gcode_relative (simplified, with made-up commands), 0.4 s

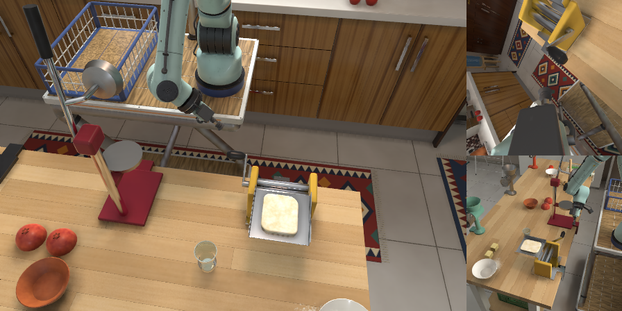R 326 -387 211, 70 0 -71, -51 -70 -50, 40. Camera 470 -1044 880, -11 64 -76, 99 16 -1

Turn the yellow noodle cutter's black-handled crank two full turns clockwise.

M2
